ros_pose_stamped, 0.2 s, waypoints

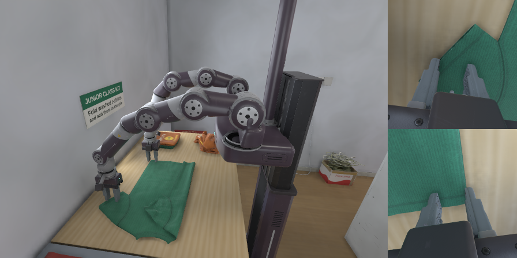R 509 -148 26, -1 0 -100, 100 0 -1, 34. L 585 174 25, 0 0 -100, -100 1 0, 35. Base. Camera 159 764 647, 11 -91 -40, -99 -12 2
right_pose: {position: {x: 0.5094, y: -0.1481, z: 0.0263}, orientation: {x: -0.708, y: -0.706, z: 0.006, w: 0.004}}
right_gripper: {position: 0.0345}
left_pose: {position: {x: 0.5849, y: 0.1739, z: 0.0251}, orientation: {x: -0.704, y: 0.710, z: -0.001, w: 0.001}}
left_gripper: {position: 0.0354}
base: {forward: 0.0000, left: 0.0000, turn_left: 0.000}

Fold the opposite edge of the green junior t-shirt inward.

right_pose: {position: {x: 0.5072, y: -0.1480, z: 0.0193}, orientation: {x: -0.708, y: -0.707, z: 0.005, w: 0.004}}
left_pose: {position: {x: 0.5837, y: 0.1733, z: 0.0183}, orientation: {x: -0.705, y: 0.709, z: 0.001, w: -0.001}}
